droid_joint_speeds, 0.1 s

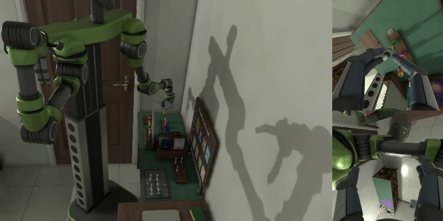R joints 58 78 109 4 108 -3, 188 -403 1703, -23 36 -90, 56 -71 -42, 126, tips 0 -75 146, 12 74 147, -12 74 147. L joints 95 21 56 26 -81 80, 51 711 889, -25 0 -97, 97 0 -25, 17, tips 0 18 145, 12 -17 147, -12 -17 147. Torso joints 832. Base. Camera 1021 -940 2165, -42 71 -56, 83 55 9

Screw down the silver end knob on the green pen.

[0.00, 0.00, 0.00, 0.00, 0.00, 0.00, 0.00, 0.000, 0.000, 0.000, 0.000, 0.000, 0.000, 0.000, 0.000, 0.000, -0.03, -0.06, 0.07, -0.37, 0.84, 2.02, 0.86, 0.000, 0.000, 0.000, 0.000, 0.000, 0.000, 0.000, 0.000, 0.000, 0.000, 0.000, 0.000, 0.00]
